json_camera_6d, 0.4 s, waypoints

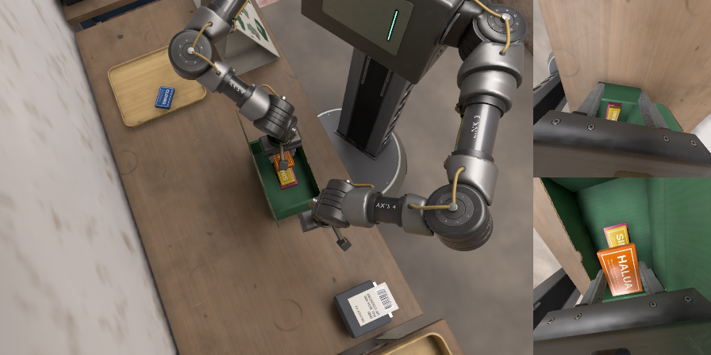R 44 -67 1316, 6 34 94, -95 31 -5, 54. L 133 120 1190, -6 24 97, -95 28 -13, 61. Base. Camera 1325, -6 -34 -94
{"right": {"position": [0.044, -0.067, 1.316], "rotation": [0.313, 0.887, -0.339, -0.948, 0.314, -0.052], "gripper": 0.054}, "left": {"position": [0.133, 0.120, 1.190], "rotation": [0.307, 0.927, -0.214, -0.950, 0.283, -0.135], "gripper": 0.061}, "base": [0.000, 0.000, 0.000]}

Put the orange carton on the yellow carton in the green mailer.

{"right": {"position": [0.052, -0.032, 1.370], "rotation": [0.313, 0.884, -0.346, -0.948, 0.314, -0.055], "gripper": 0.049}, "left": {"position": [0.132, 0.119, 1.190], "rotation": [0.307, 0.927, -0.214, -0.950, 0.283, -0.134], "gripper": 0.061}, "base": [0.000, 0.000, 0.000]}
